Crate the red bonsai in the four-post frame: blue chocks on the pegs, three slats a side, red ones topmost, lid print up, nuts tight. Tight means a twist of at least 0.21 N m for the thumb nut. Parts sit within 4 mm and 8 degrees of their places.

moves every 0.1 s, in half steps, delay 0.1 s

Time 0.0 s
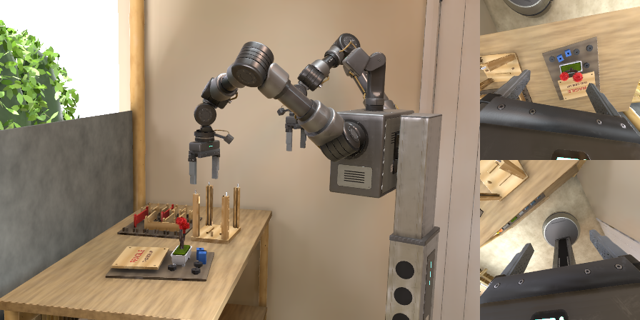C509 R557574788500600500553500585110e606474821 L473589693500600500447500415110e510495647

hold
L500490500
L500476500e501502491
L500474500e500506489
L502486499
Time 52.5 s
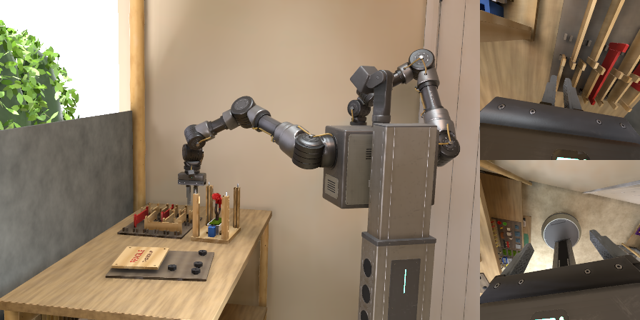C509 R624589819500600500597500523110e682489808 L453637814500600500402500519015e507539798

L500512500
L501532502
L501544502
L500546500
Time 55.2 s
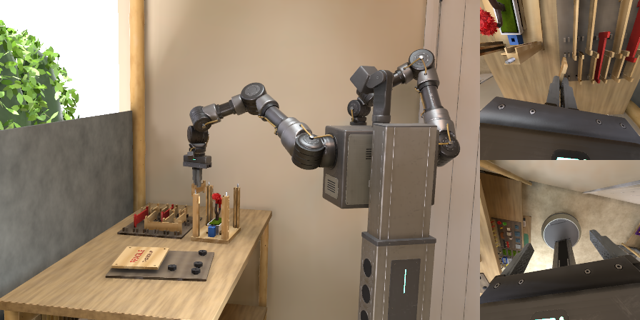C509 R624589819500600500597500523110e682489808 L460615809500600501415499553005e519522797

L527440481499540498500
L527444481500540500500
L526450479500540500500
L527460481498540501500
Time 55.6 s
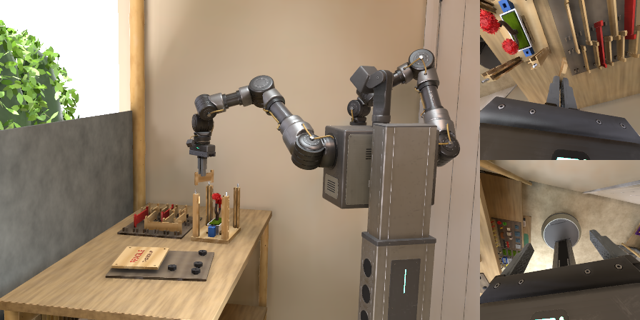C509 R624589819500600500597500523110e682489808 L464604806500600501431500572005e524517797

L527468481498540501500
L527476481500540500500e528484500
L526484479499540498500e524476491
L526492479499540498500e524482495
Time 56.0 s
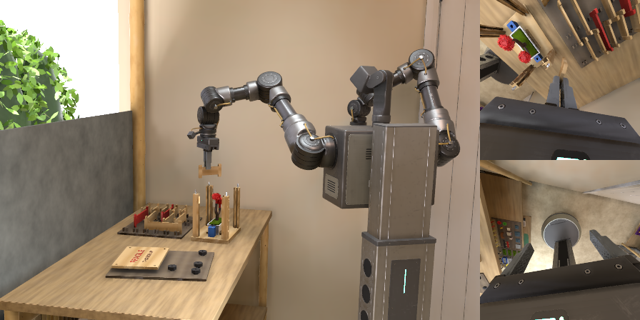C509 R624589819500600500597500523110e682489808 L470597802500600501457500590005e532512796

L526498479500540500500e525494503
L525500482500540500500
L527502481498542501500
L527502481498542501500
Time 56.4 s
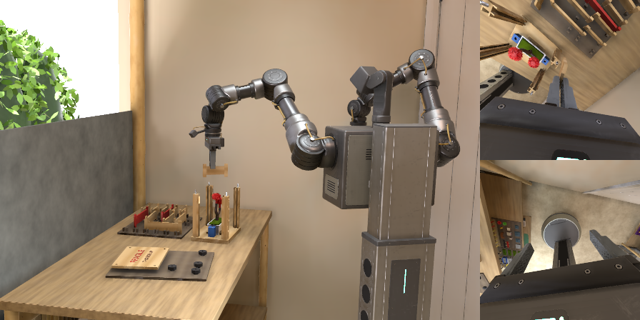C509 R624589819500600500597500523110e682489808 L476596797500600500484500599005e537512798

L527502481500540500500
L527502481499540498500
L525508482499538498500e518494502
L518522487500528500500e510494498
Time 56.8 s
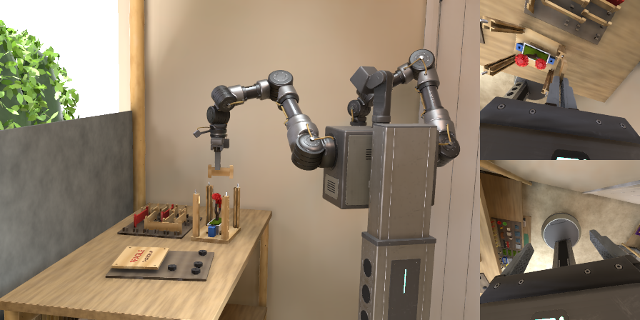C509 R624589819500600500597500523110e682489808 L481597794501600500513500599005e542512800

L510532492500516500500e501502504
L505526496
L502512499500502500500
hold
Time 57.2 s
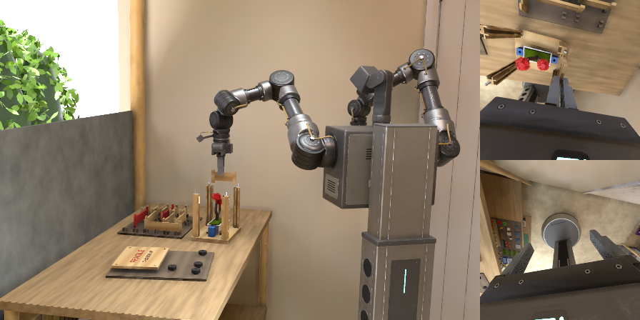C509 R624589819500600500597500523110e682489808 L483602792501600500524500597005e542513800

hold
hold
hold
L497512499
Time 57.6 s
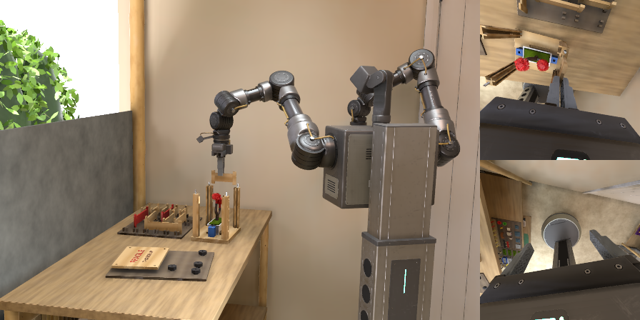C509 R624589819500600500597500523110e682489808 L483602792500600500524500597005e542513800

L497526497501500502500
L499538498
L500546500
L500564500
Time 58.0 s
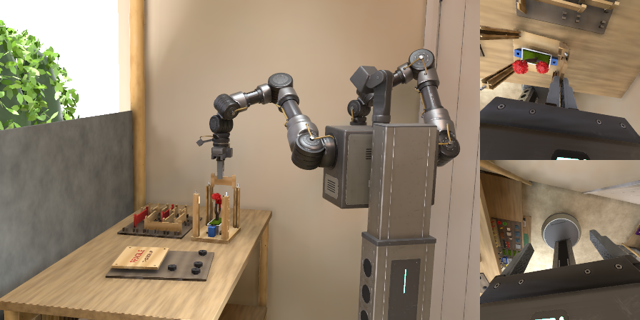C509 R624589819500600500597500523110e682489808 L483607792500600500524500597005e540517803

L500580500
L499590498
L500592500
L500590500
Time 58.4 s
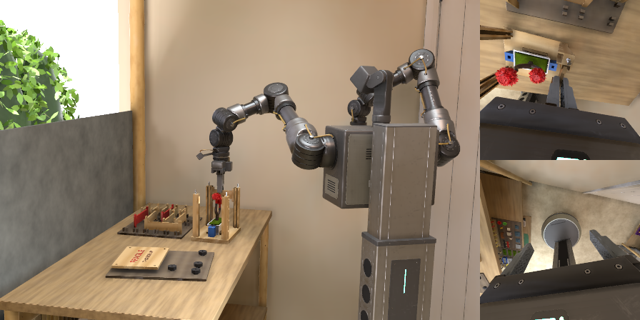C509 R624589819500600500597500523110e682489808 L483624792500600500524500597005e536530808

L500584500e479558517
L502572499
L500554500
L500530500
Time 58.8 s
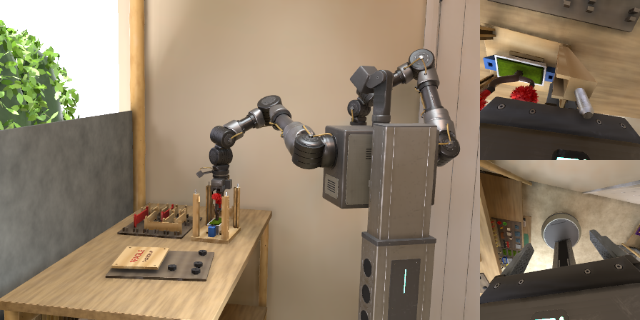C509 R624589819500600500597500523110e682489808 L483639792500600500524500597005e533538811

L500510500
hold
hold
hold
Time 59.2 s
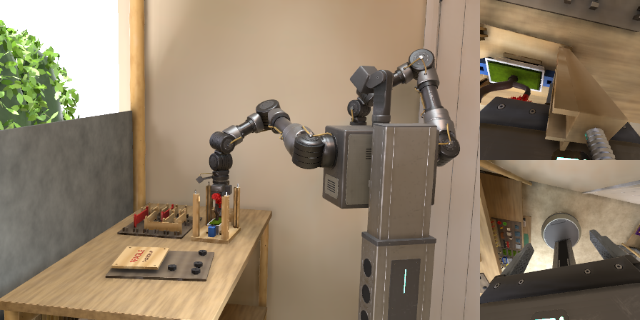C509 R624589819500600500597500523110e682489808 L483643792500600500524500597005e532542811

L500500500500500500511
hold
hold
hold
L500494500
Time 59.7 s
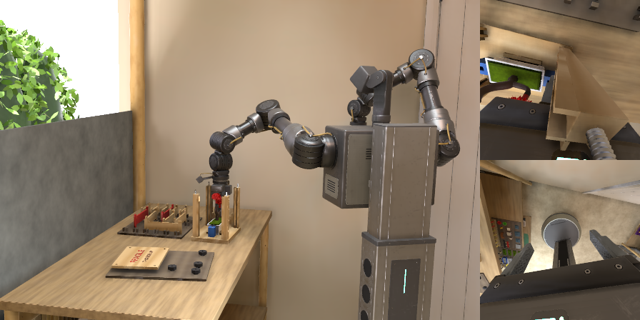C509 R624589819500600500597500523110e682489808 L483643792500600500524500597016e532542811

L500468500
L500438500
L502410499
L502396499
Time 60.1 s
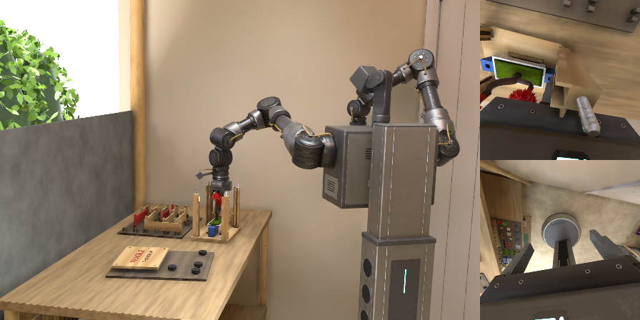C509 R624589819500600500597500523110e682489808 L483637792500600500524500597016e533537810

L500388500500502500500
L496394501500506500500e523424466
L483410513500518500500
L474430521499528498500
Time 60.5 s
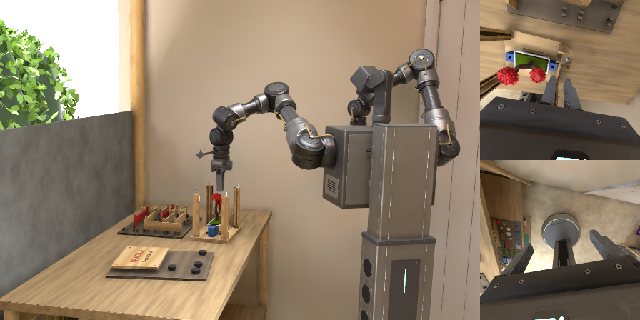C509 R624589819500600500597500523110e682489808 L482613792499600501527500596016e539519803

L465446526499536498500
L463456527500538500500
L464460529500540500500
L465460526500540500500
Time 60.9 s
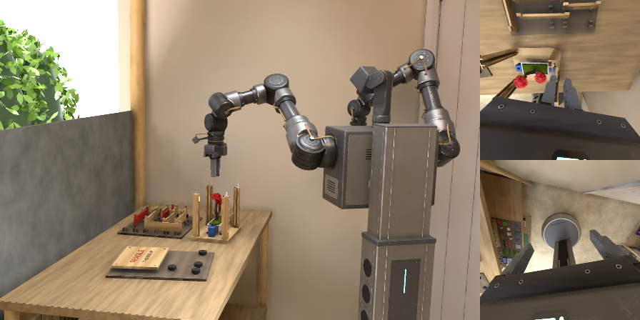C509 R624589819500600500597500523110e682489808 L475602797500600500550500587016e535515800

L465462526500540500500e471478475
L465466526500538500500e469474469
L466474528500538500500e467484474
L466486528500538500500
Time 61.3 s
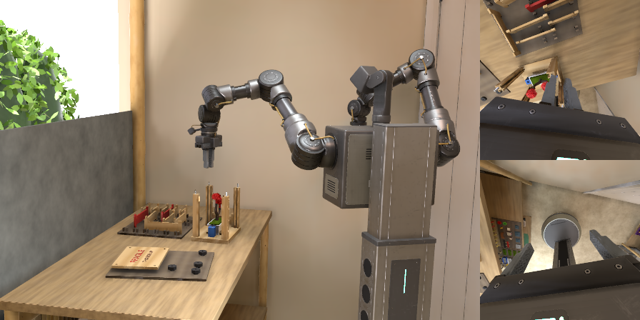C509 R624589819500600500597500523110e682489808 L468594803500600500572500570016e529511794

L466502528502538499500
L464516529502538499500
L463532527500538500500
L465544526500538500500e459532498
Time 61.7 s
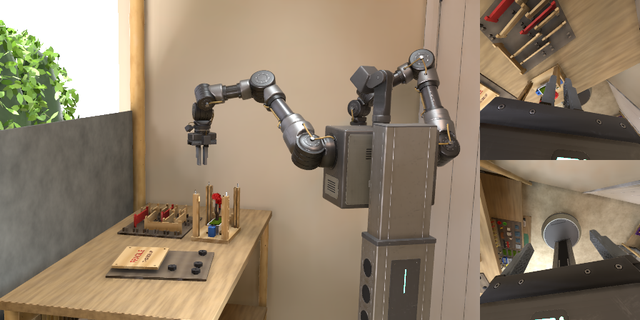C509 R624589819500600500597500523110e682489808 L462595808500600500586500551016e523514793

L466558528501540502500e458540503
L466568528501538502500e460552509
L466576528501538502500
L463576527500538500500
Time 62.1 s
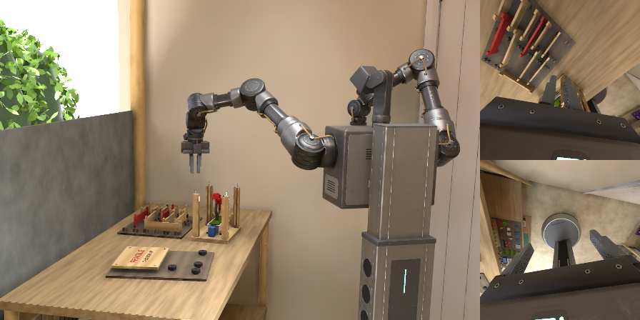C509 R624589819500600500597500523110e682489808 L454608814500600500597500522016e512526795

L465576526502540499500
L465578526502538499500
L467580525501536502500
L471580524501532502500
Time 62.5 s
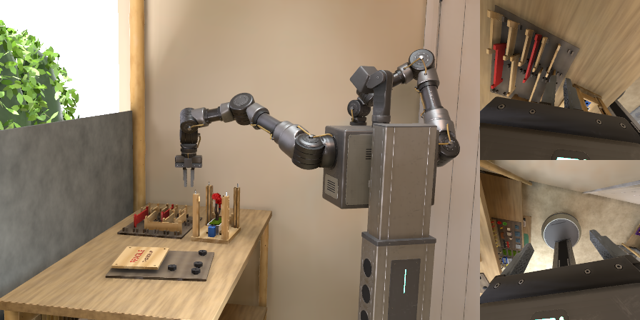C509 R624589819500600500597500523110e682489808 L448621819501600500600499498016e504537795

L480570516500522500500
L490554508500510500500
L496530501
hold
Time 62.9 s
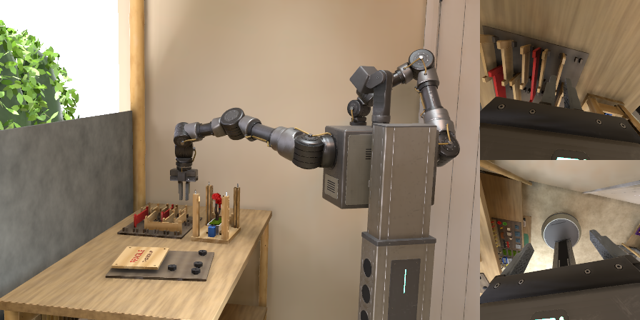C509 R624589819500600500597500523110e682489808 L443636822500600499598500482016e497551793

hold
hold
L500500500
L502512499502502499500
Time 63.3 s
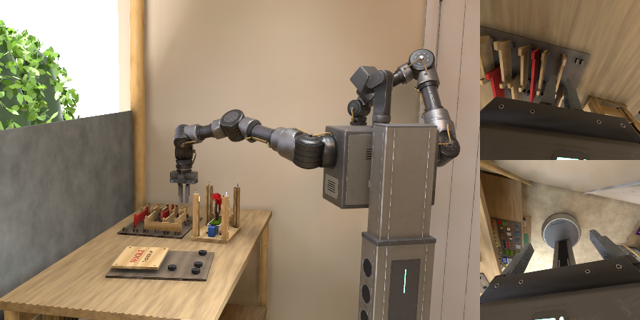C509 R624589819500600500597500523110e682489808 L443637822500600499598500482016e497552793

L503532501
L503544501
L502546499
L499534498
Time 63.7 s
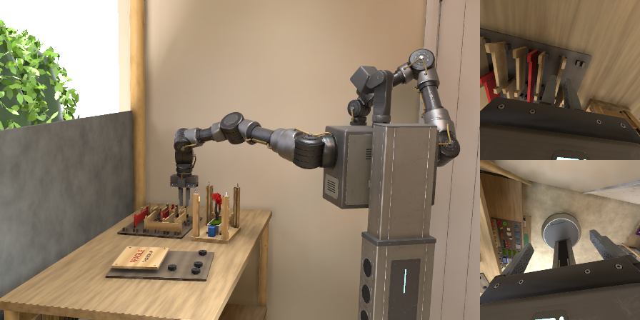C509 R624589819500600500597500523110e682489808 L444643823500600500598500481016e497557794

L500518500
hold
hold
L501498497500500500484
